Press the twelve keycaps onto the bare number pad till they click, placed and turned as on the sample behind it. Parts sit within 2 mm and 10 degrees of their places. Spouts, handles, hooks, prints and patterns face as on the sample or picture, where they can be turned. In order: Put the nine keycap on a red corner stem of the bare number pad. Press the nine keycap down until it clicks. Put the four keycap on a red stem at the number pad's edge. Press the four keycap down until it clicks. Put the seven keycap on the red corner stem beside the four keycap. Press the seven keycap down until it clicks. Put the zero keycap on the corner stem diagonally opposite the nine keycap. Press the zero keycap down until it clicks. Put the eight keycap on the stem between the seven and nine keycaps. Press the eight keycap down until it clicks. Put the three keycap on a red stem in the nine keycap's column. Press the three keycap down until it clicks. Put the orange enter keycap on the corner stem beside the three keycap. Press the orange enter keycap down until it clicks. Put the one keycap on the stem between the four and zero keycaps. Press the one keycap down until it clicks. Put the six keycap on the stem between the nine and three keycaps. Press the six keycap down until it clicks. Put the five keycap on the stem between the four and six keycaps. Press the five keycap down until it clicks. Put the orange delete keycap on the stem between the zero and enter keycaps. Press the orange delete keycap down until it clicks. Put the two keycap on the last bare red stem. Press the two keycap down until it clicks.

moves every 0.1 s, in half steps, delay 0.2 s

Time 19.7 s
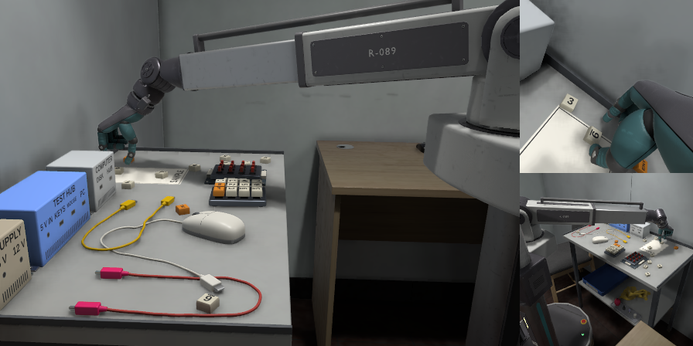C516 R416573533500600501400500506019t515521622i515574623m506536587r492532578l482532570e464518521

R500530496t500507500i500492500
R498526496t500510500i500492500
R498514498t500505500i501494499
Rt500504500i500495500
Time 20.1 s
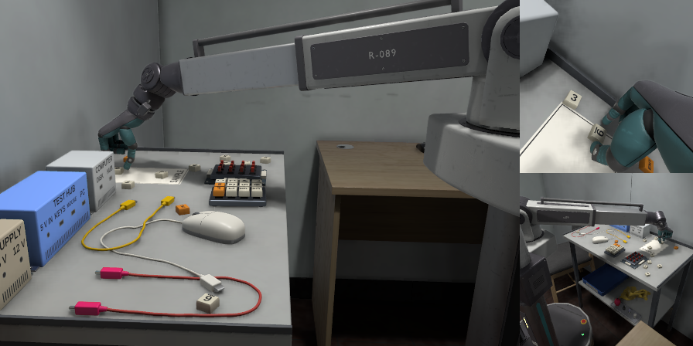C516 R416577533500600501400500506009t515528622i515566623m506536587r492532578l482532570e464522521

Rt500501499i500498500
Rt501508497i501493499m500499498r500499498l501500499
Rt502514495i502486497m500498496r500499496l501499496
Rt502516494i503485496m500498496l502499496
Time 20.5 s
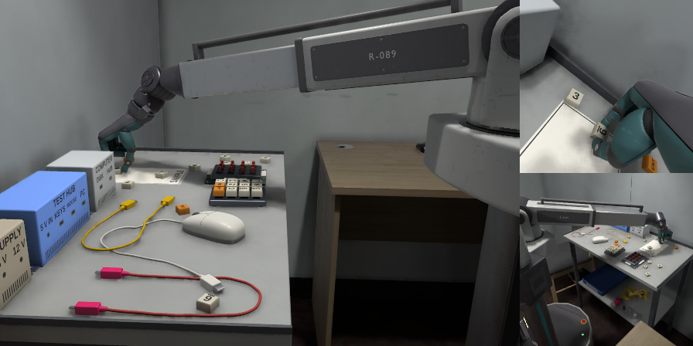C516 R416578533500600501400500506004t515530622i516563622m506536586r492532578l482532570e464522521

Rt502517494i503484495m500498496r500499496l502499496
Rm500498496r500499496l501499496
Rm500499496r500499496l501499496
Rm500499496r500499496l501499496
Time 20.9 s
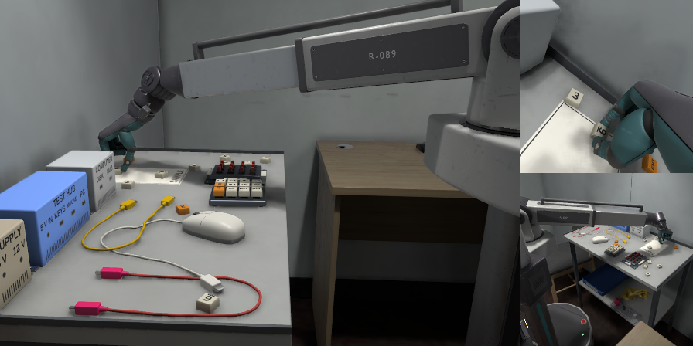C516 R416578533500600501400500506001t515531621i517562622m506533582r492530574l483531565e464522521

Rm500499496r500499496l501500496
R508486499500494500500m500499496r500499496
R524462500500482500500m500499496r500499496
R550442500500464500500m500500496r500499496l500500498
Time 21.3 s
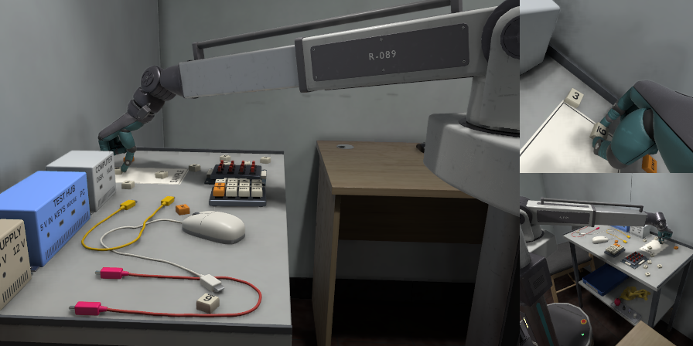C516 R417577533500600501400500504001t515531621i517562622m507532576r492529569l484530559e465522521

R580436502500444500500
R600446503500428500500
R610464502498422500500m500500497r499500497l500501500
R613480504498420498500
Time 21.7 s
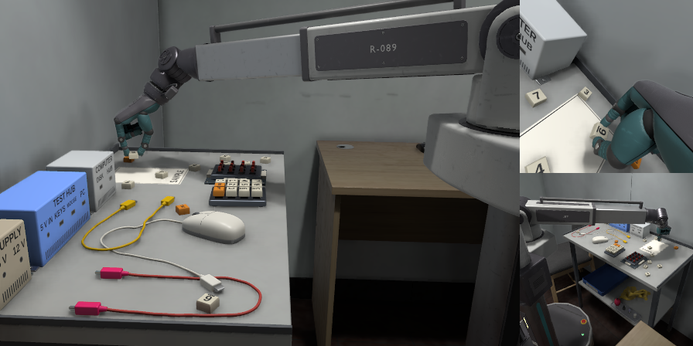C516 R432565534500600501405500468001t515531621i517562622m507532572r492528566l483530557e476512529

R613492504500418498500
R613498504500418498500
R615500504500418496500
R610504502500422496500
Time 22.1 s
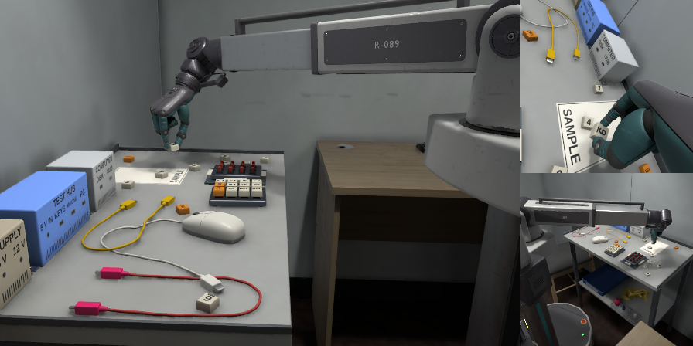C516 R456562534499600501438500422001t515531621i517562622m507532570r492528565l483531556e488509539

R598512503498428496500
R578518502498442496500
R548522500500464496500
R522518498500484496500
